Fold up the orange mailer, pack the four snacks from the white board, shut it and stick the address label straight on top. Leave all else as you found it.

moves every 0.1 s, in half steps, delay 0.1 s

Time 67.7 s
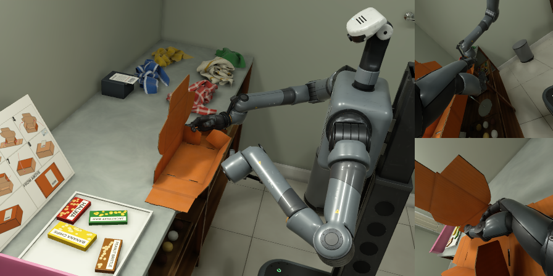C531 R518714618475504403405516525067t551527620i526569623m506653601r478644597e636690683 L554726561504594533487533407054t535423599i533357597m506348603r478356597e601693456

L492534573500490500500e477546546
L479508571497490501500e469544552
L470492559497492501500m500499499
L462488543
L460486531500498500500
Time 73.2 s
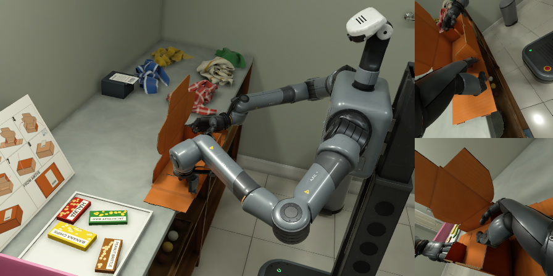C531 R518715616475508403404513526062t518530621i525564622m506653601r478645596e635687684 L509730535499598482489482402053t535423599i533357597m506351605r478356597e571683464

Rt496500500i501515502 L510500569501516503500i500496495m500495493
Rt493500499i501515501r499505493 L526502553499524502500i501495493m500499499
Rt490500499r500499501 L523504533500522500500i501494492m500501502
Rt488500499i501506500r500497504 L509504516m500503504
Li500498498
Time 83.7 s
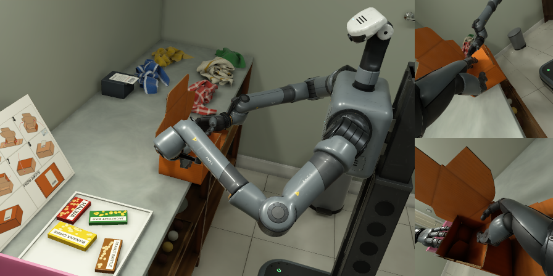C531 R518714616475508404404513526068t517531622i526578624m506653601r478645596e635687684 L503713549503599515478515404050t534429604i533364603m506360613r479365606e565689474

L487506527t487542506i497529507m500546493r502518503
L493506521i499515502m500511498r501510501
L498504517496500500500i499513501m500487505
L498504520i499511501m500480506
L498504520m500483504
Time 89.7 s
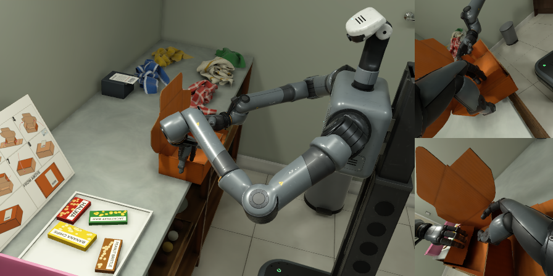C531 R517714616472507404405513529066t517534621i527582624m506653601r478644596e634686685 L506719569500600502471502404063t517493624i527414625m506413625r484413621e557690486

R507522499495500488500t504494501 L495534488495500502500t500495500m500500499r500505500
L493536484493500501500t500496500m500499500r500505500
R502520501495500493500t497498500r500499502 L490532485490500501500t500496500m500500501r500500501
Rt494502499r500498503 L491530484489500503500t500496500r500499500
L492524486492500502500t500496500
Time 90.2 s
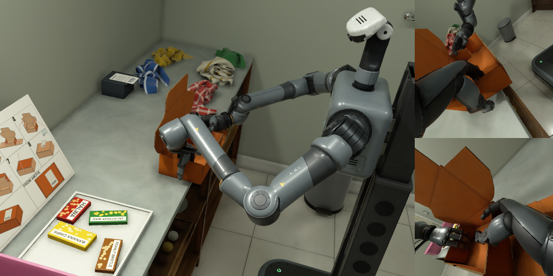C531 R518714616472508404406517529071t521529622i527580624m506653601r478645595e633682686 L505726565499600497471497404056t517486624i527414625m506413624r484418621e558691486

Rt497502499r500498502
Rt496500500 Lt499497500r500501500
Lt499497500r500501500
Rt495500500r500497502
R499520502r500497503 Lt500498500
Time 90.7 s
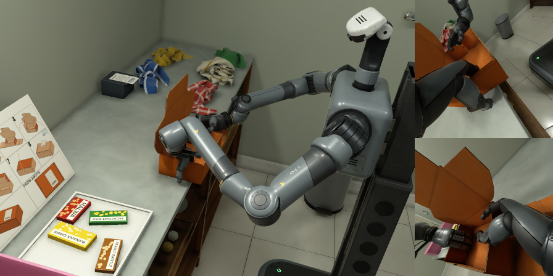C531 R518714616472508404406517529067t518533622i527580624m506653601r478645596e633682687 L504728564498600494471494404051t517481624i527413625m506413625r484415621e558691485

Rr500497503 Lt500498500r500501500
Lt500498500
Lt500498500
Lt500498500r500501500
Lt500498500
Lt500498500
Lt500498500
Lt500498500
Lt500498500
Lt500498500
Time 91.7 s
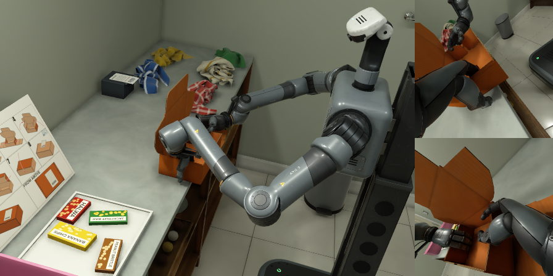C531 R518714616472508404406517529066t517534621i527579624m506653601r478644597e633682687 L504728564498600494471494404046t517476624i527413625m506413625r484415621e558691485

Lt500498500
Lt500498500
Lt500498500
Lt500498500
Lt500498500
Lt500498500
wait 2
Lt500501499i500502500
Lt501488496i499510500m500505499r500502500
Lt503474490i499518499m500510499r500504500
Lt504466484i498525497m500513498r500506500
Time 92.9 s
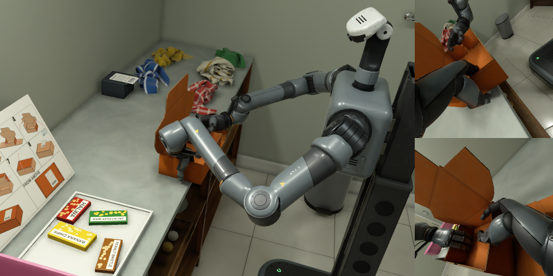C531 R518714616472508404406517529066t517534621i527579624m506653601r478644597e633682687 L505728564498600494471494404034t517465621i527415625m506414624r484416621e558691485

Lt503476487r500506500
Lt504476487i498524495m500512497r500506500
Lt504477488i498520495m500509498r500506499
Lt504480490i499516496m500507499r500506499
L498500508503502499500t503479490i499515496m500506500r500505499
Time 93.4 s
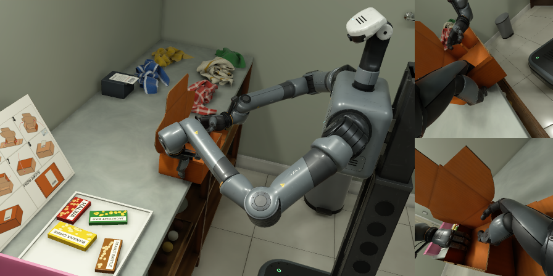C531 R518714616472508404406517529066t516534621i527579624m506653601r478644597e633681687 L504729562498600493472493404005t518450617i526430623m506428622r485425620e559691485

R502520501 L497500505516502495500t504479489i499516496r500504500
L495500502530500491500t504478488i499517495m500507499r500504500
L494500499536500488500t504477487i499518495m500508498
L495498497536500488500i499519494m500509497r500505500
L495498497524500493500m500508497
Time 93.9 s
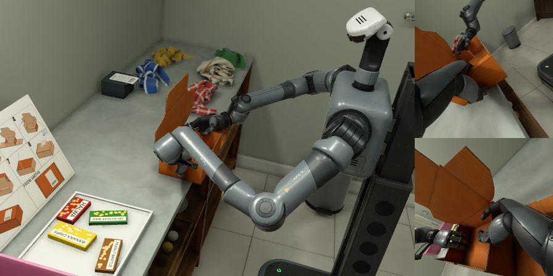C531 R518714616472508404406517529066t516534621i527579624m506653601r478644597e633682687 L504729562504599514472515405003t517450619i526431624m506430624r485429620e562693483

Lt505475485i499515496m500505498
Lt505473483r500504499
R499520497 L495498497
hold
L493500496
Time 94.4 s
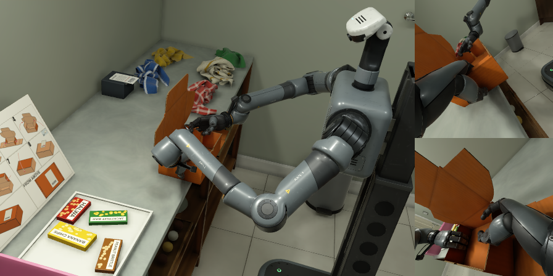C531 R518714616472508404406517529066t516533621i527580624m506653601r478643598e633682687 L504729562505598517472518406003t517452619i525432623m506431623r485431621e563694483

hold
hold
L497500501495500502500
L498500504480500507500
R502520501 L499502506473502508500t506473484i499516495m500508497
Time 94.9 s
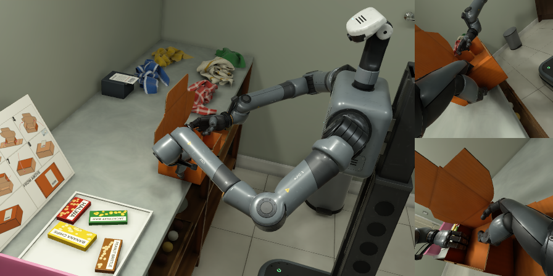C531 R518714616472508404406517529067t516533621i527580624m506653601r478643598e633681687 L504729562503599511472511405003t517450619i526431624m506430623r485430621e562694483

L498504508467500509500
L501506507465500510500
R500520500 L499510506467500509500
L497512505478500506500
hold
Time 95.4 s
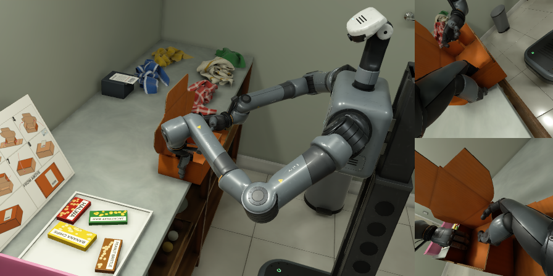C531 R518714616472508404406517529067t516533621i527580624m506653601r478643597e633682687 L504728562494598482472481406004t517452620i525432623m506431622r485431620e557689486

Lt506471481i499516496
hold
L497512501t505477487i499512497m500506498r500502500
L497510501502500496500t501492496i500504499m500502499r500501500
L498508504507500495500t500501500i500499500m500499500r500499500
L498508504509500496500t500501500
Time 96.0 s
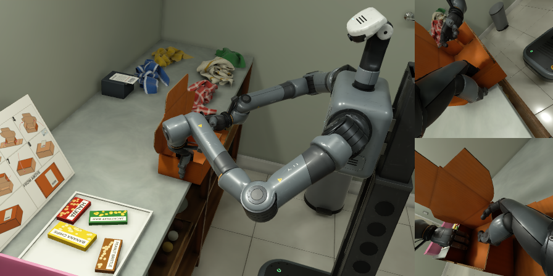C531 R518714616472508404406517529066t516533621i527580624m506653601r478643597e633682687 L504728562494598482472481406005t517453621i525432623m506431622r485431620e556688486

L498504504511500497500t500501500i500498500m500498500r500498500
L499500506511500497500t500501499i500497500m500497500r500497500
L498498508511500497500t500507500i501494500m500494500r499494500
L498498508511500497500t500519501i501493501m500493501
L499498506509500496500t500524501i500496501m500496502r500497501
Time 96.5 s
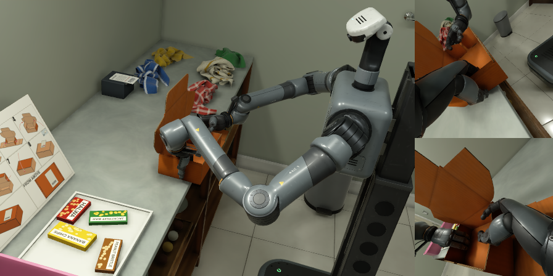C531 R518714616472508404406517529066t516533621i527580624m506653601r478643597e633682687 L504728563497600492471491405015t517459621i526428623m506427622r485427620e558690485

L498500504506500497500t500518502i500499501m500499502r500501501
Lt500506501i500502500m500502501r500503500
Li500503500m500503500r500503500
Li500504500m500504500r500502500
hold
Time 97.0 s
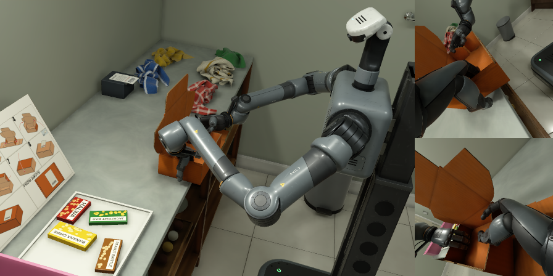C531 R518714616472508404406517529066t516533621i527580624m506653601r478643597e633682687 L505727564499600497471497404038t517479623i526425624m506425624r485427621e559691485

Lm500502500
L497486501
L497456501501500498500
L497432501504500497500
L497426501
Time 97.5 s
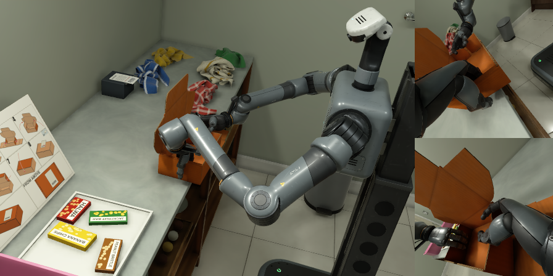C531 R518714616472508404406517529066t516533621i527580624m506653601r478643597e633682687 L505723564499600497471497404034t517479623i526428624m506428624r485428621e558689485

L494438490503500499500
L487452474503500499500
L488478473
L492504486
L495522497
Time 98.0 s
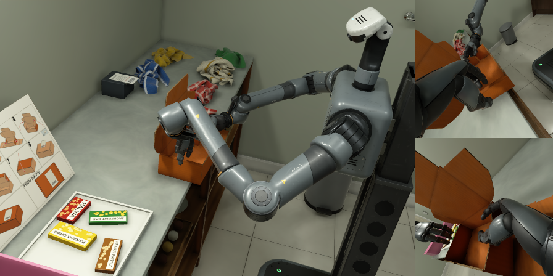C531 R518714616472508404406517529066t516533621i527580624m506653601r478643598e633682687 L503708560499600500471500404034t517479623i526428624m506428624r485428621e556685482

L496526503
L496526503
L497530501
L496534500m500498502
Li500498501m500497503
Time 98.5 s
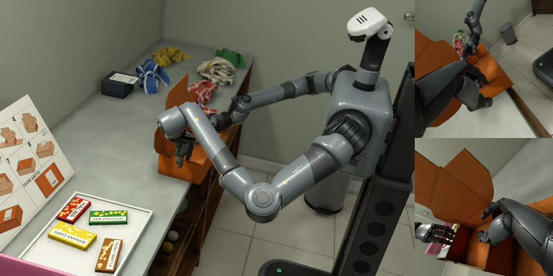C531 R518714616472508404406517529066t516534621i527581624m506653601r478643597e633682686 L503711560499600502471501404032t517479623i526430624m506430622r485428621e557686482

hold
Li500496501m500495504
Li500496501
Li500495502m500494505
Lm500493505
R500510509496500498500 L495514497t500495500i500499500m500500503r500505500
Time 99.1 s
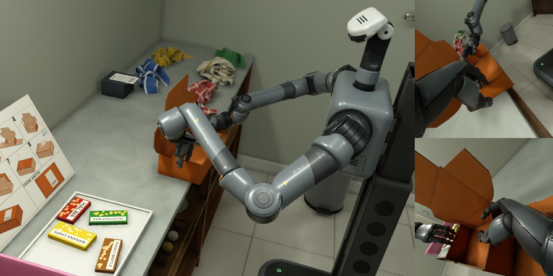C531 R518714616472508404406517528066t516534621i527581624m506653601r478643597e633682686 L503711561499600503471502404032t517478623i526428625m506431622r485428621e557686482

R503490527498500504500 L496484495i500502499m500501503
R514478549500500504500t503498501r500502499 L502464513492496498500m500502502r500505500
R527478567498500504500t506498501 L514458542489490503500t500496500m500505500r500505500
R540488577t504499500 L520472547489490503500m500506499r500505500
R542494578t500500499 L512488527t500497500m500506500r500505500
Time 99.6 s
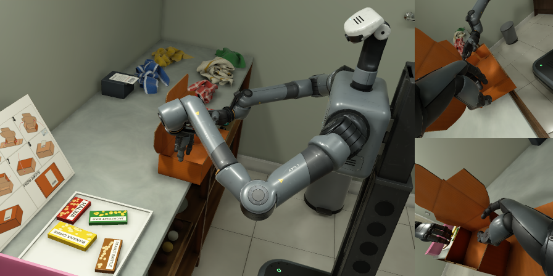C531 R521711625472508404405514529070t518532622i527583624m506653601r478645597e642685686 L504705564500600497474497403026t517473623i526428625m506433625r486434621e554684484

R524498548t498500500r500501499e531502497 Lt500497500m500505500r500505500
Lt500497500m500505500r500505500
Lt500496500m500505500r500505500
Lt500496500m500505500r500505500
Lt500496500m500505500r500505500
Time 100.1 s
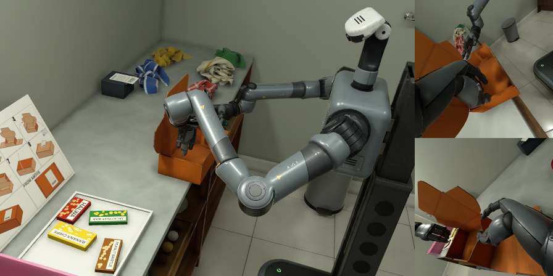C531 R526710636472507404405514529070t518531622i527583624m506653601r478646596e650686685 L505704567499600495476495403017t517468623i526428625m506442625r486442621e553683486

Lt500496500m500506500r500505500
R500500500 L500500500t500496500r500504500
R502496505 Lt500496500
R507494513 L500498500t500496500
R507494513 Lt500496500
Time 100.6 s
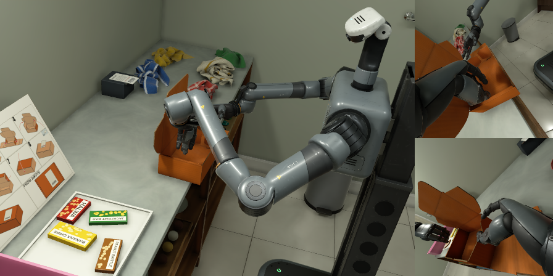C531 R526710637472507404405514529070t518531622i527583624m506653601r478646596e650686685 L505704567499600495476495403007t517462623i526428625m506449625r487448621e553683486

Lt500498500i500501500r500496500
Lt501489496i499507499m500503498r500497500
Lt500498500i500503500m500500499r500501500
Li500504500
Li500503500
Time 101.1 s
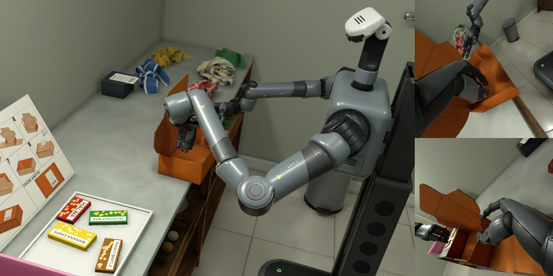C531 R527709638472507404405514529070t518531622i527583624m506653601r478646596e651685685 L505703567499600495476495403000t518456622i525432624m506449624r487446621e553683486

L503500499i500504500
R501498498 Li500504500
L503498499i500504500
R503500499 Li500504500
L500500500i500504500
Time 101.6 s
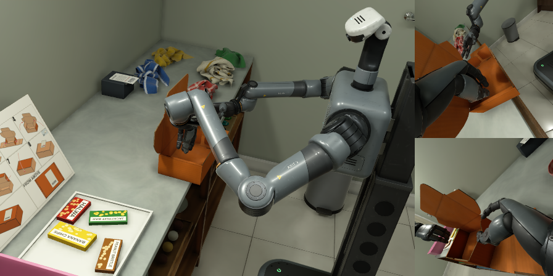C531 R527709638472507404405514529070t518531622i527583624m506653601r478646596e651685685 L506703567499600495476495403000t517458624i525437624m506448624r487449621e553683485

Li500504500
Rt509481502i501507501 Li500504500
Rt516498501i500505501 Li500504500
Rt517520496i502517498 Li500504500
Rt510534491i502517497 Li500505500
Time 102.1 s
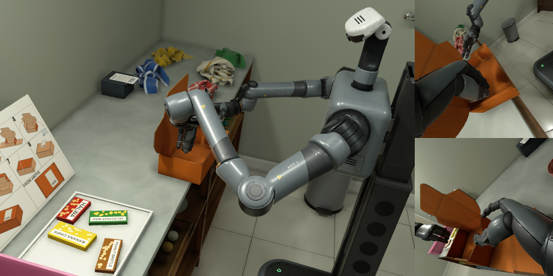C531 R528709638472507404405514529082t526521624i527588625m506653601r478646596e651685685 L506703567499600495476495403000t517458624i524443625m506448624r487449621e553683485

Rt504536484i502517496 Lt500497499
Rt500533480i502517494 Lt500493497i500503498m500502499
Rt500524481i502517493 Lt500495499i500501499m500501500
Rt499517483i502516492 Lt500496499
Rt499509486i502515490
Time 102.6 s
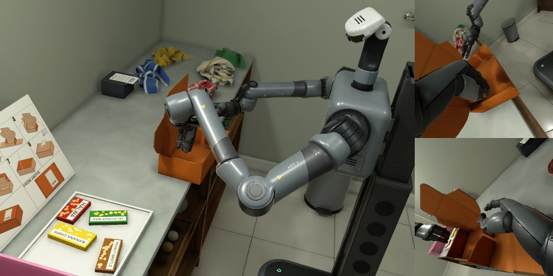C531 R528709638472507404405514529046t535572603i530615618m506653601r478646596e651685685 L506703567499600495476495403000t517457623i524445624m506448624r487449621e553683486

Rt499505490i502514490 Lm500502499
Ri502514489
Ri502513488
Rt500501499
R501498503505496503500 L501502507497498501500
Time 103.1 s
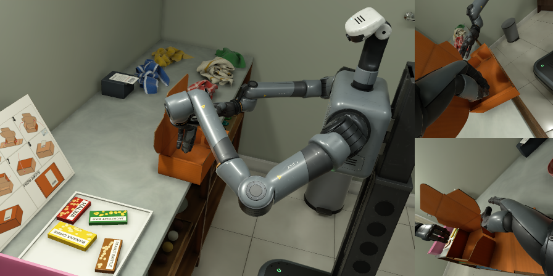C531 R528709638472507404405514529048t534581588i533638602m506653601r478646596e651685685 L506703567499600495476495403000t517456623i524445625m506448625r487449621e553683486

R505498512520488509500 L500508541492492502500
R507498520535480515500 L501518573486486504500
R510496524541474516500 L499528584485486503500
R512496525544474515500 L500540571486488504500
R511496522543474517500 L499562538492492502500
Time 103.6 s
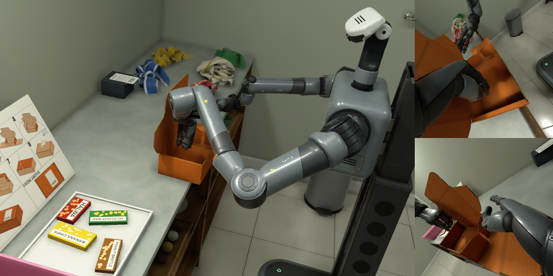C531 R529709641483526405401500517049t534582588i533643597m506653601r478646596e650684686 L505707579498599486484486402000t517456623i524445625m506448625r487449621e549683495

R513496518543474517500 L499578511
R513496518543474517500e486472513 L500584500
R512496520543474517500 L500576500
R512498520541474516500 L500558500
R513496518541474516500 L500540500
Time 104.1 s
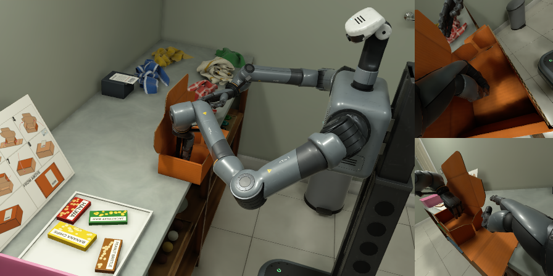C531 R533710648498561421402482489049t534582588i533643597m506653601r478646596e646677689 L505726584498598482488482402000t517456623i524445625m506448625r487449621e551689499

R514496517544474515500 L501520498
R513500518544474515500
R511500517543474517500
R511500517541476516500
R512500516541476516500 Lt501496499
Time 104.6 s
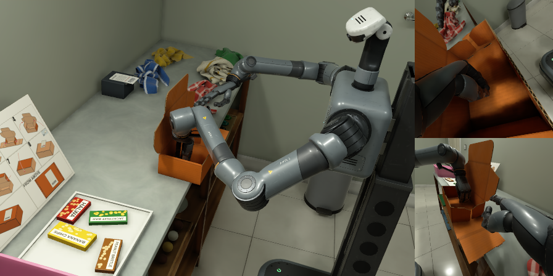C531 R537710654501587452412478458049t534582588i533643597m506653601r478646596e645671691 L505730585498599483488483402000t516458624i524448624m506449624r487449621e552690499

R510498510544476515500
R505494498547476514500 Lt500496498i500498500
R494490483542482512500 Lt500496498
R464486462524504506500 Li500498501
R434484450510524503500 Lt500497499
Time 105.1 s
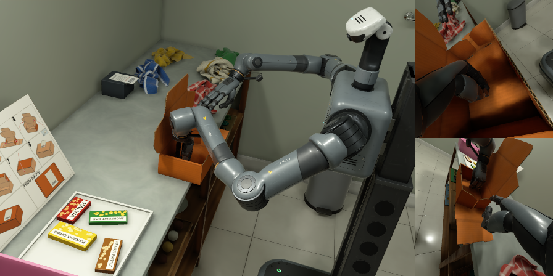C531 R539709656494599490426489434049t534582588i533643597m506653601r478646596e645664693 L505730585497599483488483402000t516458623i524447623m506449624r487449621e552690499

R419496464499534506500
R432508487495532509500
R499516513493510508500
R566520530494488506500
R598526534496478507500m500500501e600444509
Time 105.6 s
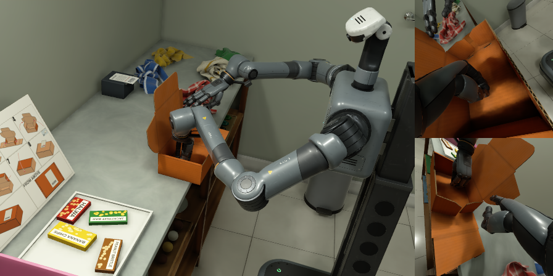C531 R526709650488599493415486450049t534582588i533643597m506652602r478646596e638669692 L505730585498599484488483402000t516458623i524448623m506449624r487449621e552690499

R600532526496476507500t500500502m500501500e595438502 Li500497501
R596544512498476508500t500500503
R594554499499476511500t500499504
R592558494499478513500m500500499 Lt500497499
R592560494498478515500
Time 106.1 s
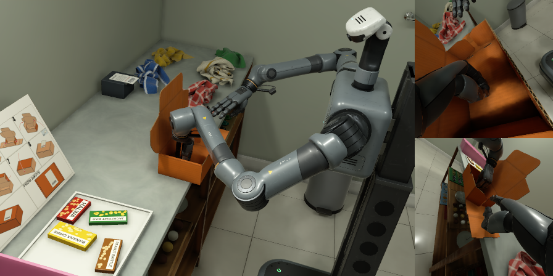C531 R553718656480597488429477433050t535582591i533643597m506654601r478646596e662655692 L505730585498599483488483402000t516458623i524448623m506449624r487449621e552690499

R592562494498478515500m500502498
R583556495498480512500m500504495
R549534498499488506500
Rt500500499m500502497
hold
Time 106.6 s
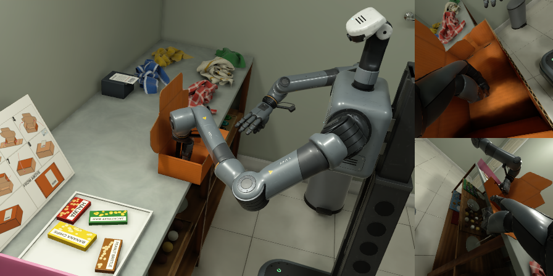C531 R574732655470594484445469423051t535581592i533643597m506654600r478646596e682664683 L505730585497599483488483402000t516458623i524447623m506449624r487449621e552690499

R498502499
Rt500500499m500503497
hold
R496500498m500502498
Rm500498502
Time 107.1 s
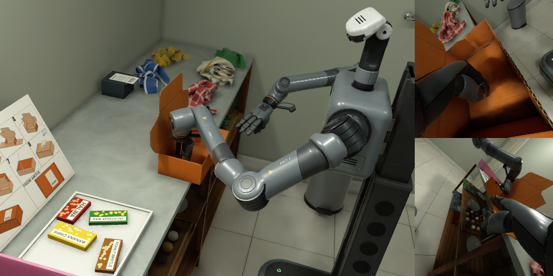C531 R574732655471594484445469422051t534581591i533643597m506655599r478646596e681664683 L505730585497599483488483402000t516458623i524448623m506449624r487449621e552690499

Rt500500501
Rm500501499
Rm500504494
Rm500504495
R476494510504494493500
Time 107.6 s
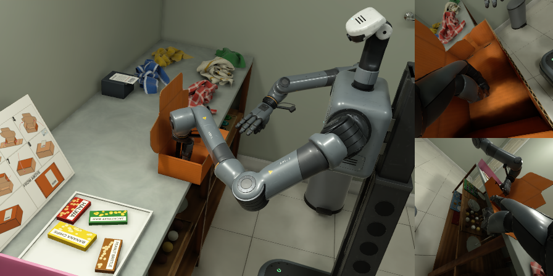C531 R574732654471594484445469422050t535581591i533643597m506653601r478646596e681664684 L505730585498599483488483402000t516458623i524448623m506449624r487449621e552690499

R444484526512486482500m500502497e421496536
R421476539519484474500m500501498e396520536
R415474538520484472500e389548523
R414474532522482473500m500503497e380562511
R411478517522482476500e370560499 Li500497501
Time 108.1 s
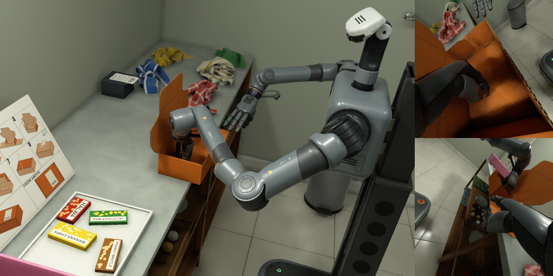C531 R560728661488599492451487414050t535581591i533643597m506652603r478646596e661669690 L505730585498599483488483402000t516458623i524448623m506449624r487449621e552690499

R406490492525484480500m500502497e366544490 Lt500498499
R410500469526486487500m500498502
R422504455523488492500
R440504444516492495500
R459504438
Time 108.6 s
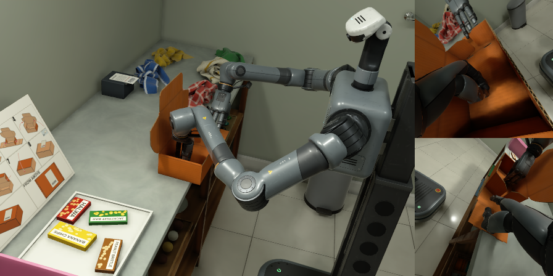C531 R538727659506599513464514408050t535581591i533643597m506653601r478646596e628679687 L505730585498599483488483402000t516459623i524447623m506449624r487449621e552690499

R472502434502498501500
R476502432499498502500 Lt500497499
R476504432m500501499
R477506430i500502498
R481482448499498502500i500502497r500503496
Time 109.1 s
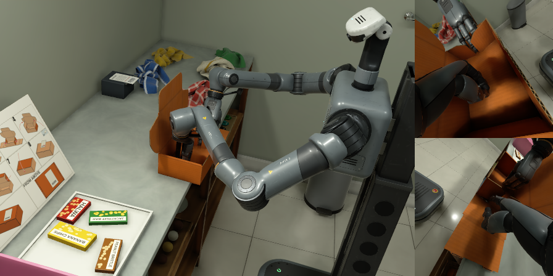C531 R530727641506598516466518408050t535581592i533642598m506653601r478646596e617683681 L505730585498599483488483402000t516459623i524448623m506450624r487449621e552690499

R490444476i501504493r499505493
R496416498496498503500i501505493
R501406507495500502500i501505493r499504493
R515426527488508505500i500502496r500500499
R542470560479518509500i500498503r500498503
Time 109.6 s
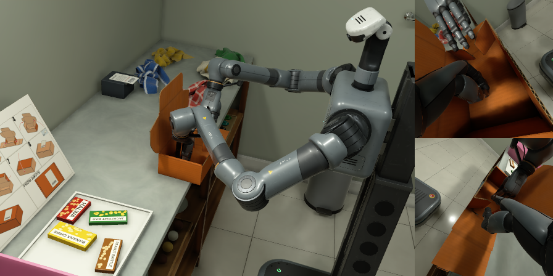C531 R528711635504599514467515407053t535581592i534647591m506654601r477650589e612679681 L505730585498599483488483402000t516459623i524448623m506450624r487449621e552690499

R564508583474524511500t500500499i499496505r500498503
R572524590473528512500r500499501
R579538569475524516500t500500499i500497503r500499502
R589556538481516517500t500500499
R594566511488510518500
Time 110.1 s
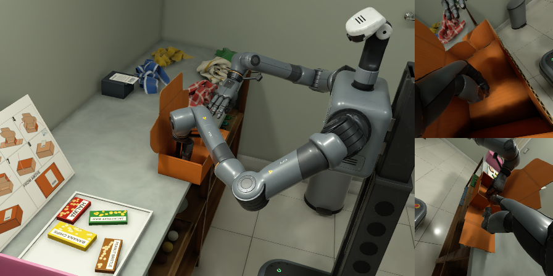C531 R544711653493599493448490415050t534581590i533643596m506653601r478646596e644680688 L505730585498599483488483402000t516459623i524448623m506450624r487449621e552690499

R595570498492508518500r500499501
R595570493492508518500t500500501r500498502
R593570492492506518500t501500502
R572556494495504513500
R534528496497502505500
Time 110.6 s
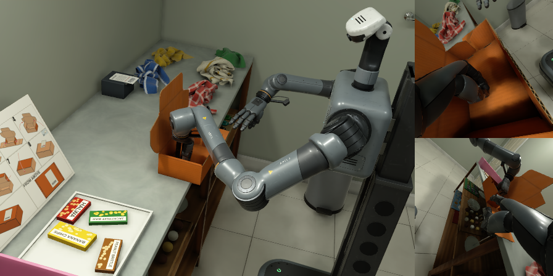C531 R570729654473595485445471422050t535581591i533642596m506653601r478644597e681685676 L505730585498599483488483402000t516459623i524448623m506450624r487449621e552690499

Rt500500501 L498516495
hold
Rt499500500
R498528499501500503500t500500499
R497574496500500512500t500500498
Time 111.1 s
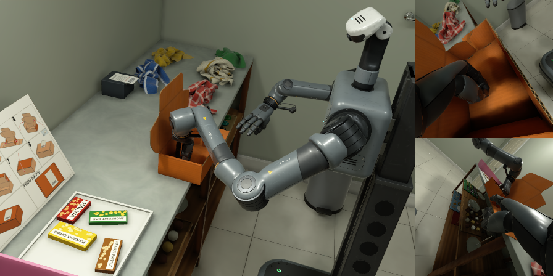C531 R574732654470594484445469423050t535581592i533642596m506653601r478644597e686686672 L505730585498599483488483402000t516459623i524448623m506450624r487449621e552690499

R491598495500502516500
R484596496501504519500
R468570500503504515500
R447532509
R438500516t500500501
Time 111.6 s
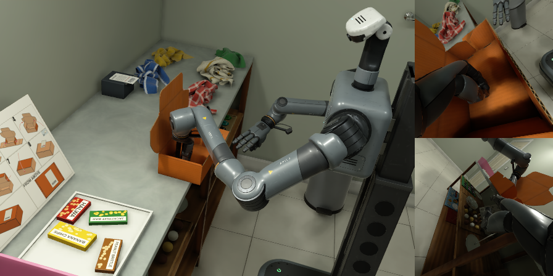C531 R570753653457589485448462424050t535581590i533642596m506653601r478644597e684697664 L505730585497599483488483402000t516459623i524448623m506450624r487449621e552690499

R444478515
R457462511
R473444508
R466448511498500499500
R441472516496496495500r500501499
